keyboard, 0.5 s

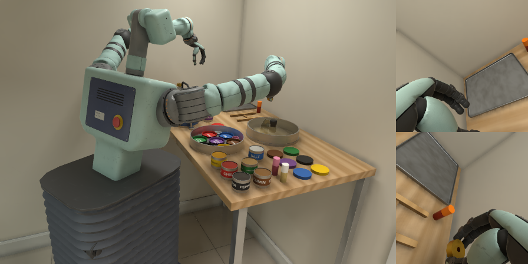R 361 393 1397, 18 98 0, 5 -1 100, 22, tips 13 23 104, 20 58 105, 5 57 106. L 10 257 1543, 0 100 0, -68 -1 -73, 34, tips 13 -16 105, 20 -63 105, 6 -62 106. Base. Camera 503, 1 38 92, 100 -3 0

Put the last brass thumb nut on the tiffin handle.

R> a83 r75 w10 q7 x15
